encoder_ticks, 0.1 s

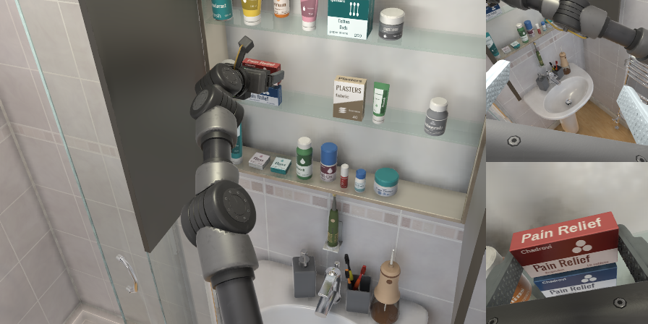R joints 121 2 128 30 5 37 46, 818 -544 1586, 64 -69 -34, -73 -68 0, 90. L joints 121 41 -42 103 -65 38 -83, 373 102 1699, 11 -93 -34, -93 2 -36, 110. Torso joints 915. Camera -268 -136 2240, 75 -24 -62, -35 -93 -7
3430,2068,3503,2385,2109,2474,2571,90,3427,2509,1565,3215,1305,2476,1101,110,915

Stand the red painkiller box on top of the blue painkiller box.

3430,2066,3502,2392,2109,2469,2572,85,3427,2509,1565,3215,1305,2476,1101,110,915
